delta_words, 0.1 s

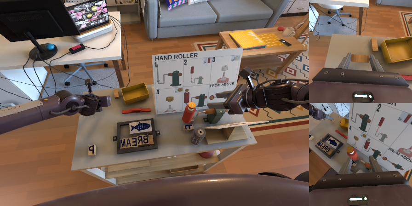R 235 477 332, -50 74 44, 67 1 74, 54. L -267 630 442, -7 76 65, 99 0 11, 57. Base. Head -8 56. Camera 692, 0 83 56, 100 0 0

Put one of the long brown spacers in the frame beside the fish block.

R right 0 L right 14 up 2 near 13 cw 9 close 10 B500500500
